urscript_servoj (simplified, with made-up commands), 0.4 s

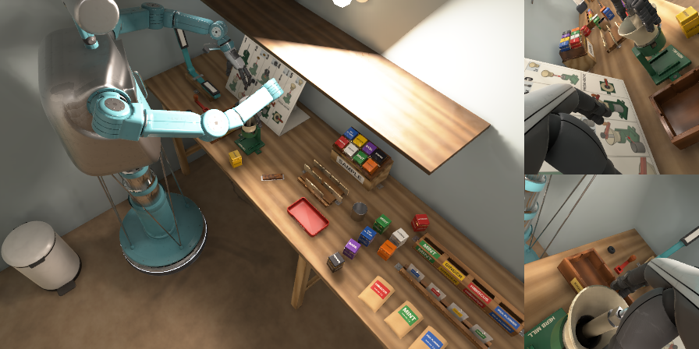R joints 66 6 -55 43 86 -92 -94, 506 -56 957, 0 0 -100, -54 84 0, 96, tips 15 -12 123, 24 106 124, 7 106 125. L joints 65 43 -73 78 91 -50 -35, 541 201 953, 0 0 -100, -50 86 0, 96, tips 15 12 123, 21 -106 124, 4 -106 125. Torso joints 400. Base. Camera 188 -1109 2069, 20 56 -81, 94 -34 -1
right: servoj([1.1530, 0.1087, -0.9525, 0.7527, 1.4947, -1.6020, -1.6392])
right: rq_move(0)
right: set_thumb([0.015, -0.012, 0.123])
right: set_index([0.024, 0.106, 0.124])
right: set_middle([0.007, 0.106, 0.125])
left: servoj([1.1370, 0.7553, -1.2785, 1.3678, 1.5916, -0.8789, -0.6132])
left: rq_move(0)
left: set_thumb([0.015, 0.012, 0.123])
left: set_index([0.021, -0.106, 0.124])
left: set_middle([0.004, -0.106, 0.125])
set_torso([0.400])
set_base([0.000, 0.000, 0.0000])

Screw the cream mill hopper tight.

right: servoj([1.1905, 0.0578, -0.9669, 0.6402, 1.4935, -1.6488, -1.7621])
right: set_index([0.024, 0.107, 0.124])
right: set_middle([0.007, 0.106, 0.126])
left: servoj([1.1361, 0.7559, -1.2776, 1.3671, 1.5937, -0.8788, -0.6157])
